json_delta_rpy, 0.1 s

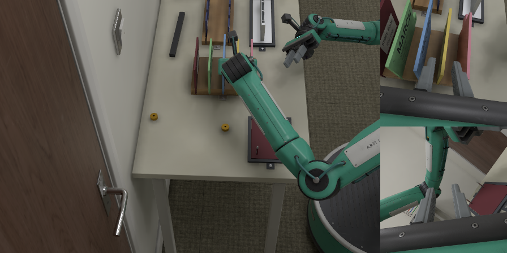R 431 -50 160, 37 91 16, 70 -16 -70, 26. L 596 -53 138, 0 -75 -66, -100 1 -1, 26. Base. Camera 606 1166 1345, 8 -62 -78, -100 -6 -5

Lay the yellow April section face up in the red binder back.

{"left": {"position": {"x": 0.4, "y": -9.1, "z": -9.2}}}
